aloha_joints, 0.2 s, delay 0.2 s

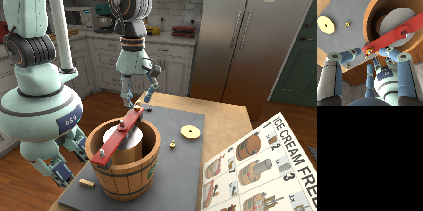R joints 10 13 108 2 53 141, 431 -78 247, -1 0 -100, -89 -46 1, 48, tips 0 -33 147, 28 16 147, -27 16 146. Torso joints 291. Base. Camera 616 -480 499, -23 82 -53, 96 28 2
[0.181, 0.225, 1.877, 0.028, 0.931, 2.468, 0.34, 0.000, -0.033, 0.147, 0.028, 0.016, 0.147, -0.027, 0.016, 0.146, 0.291, 0.000, 0.000, 0.000]

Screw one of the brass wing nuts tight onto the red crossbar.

[0.176, 0.229, 1.871, 0.028, 0.930, 2.332, 0.32, 0.000, -0.029, 0.147, 0.025, 0.015, 0.147, -0.025, 0.015, 0.147, 0.291, 0.000, 0.000, 0.000]
